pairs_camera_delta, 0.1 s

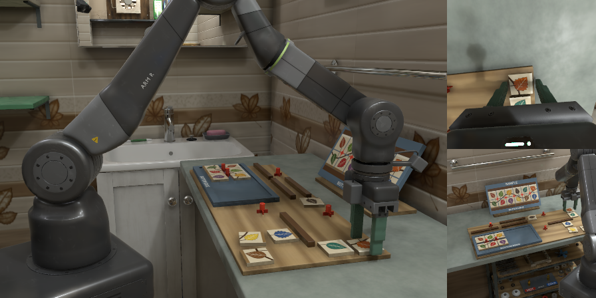R 265 168 781, 0 98 22, 19 22 -96, 60. Base. Camera 1215, -1 -98 -22

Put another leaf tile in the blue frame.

position x=+0 y=+1 z=+0 rotation rx=+0.0 ry=+0.1 rz=-0.4 grip=-11 | base forward=+0 left=+0 turn_left=+0.0
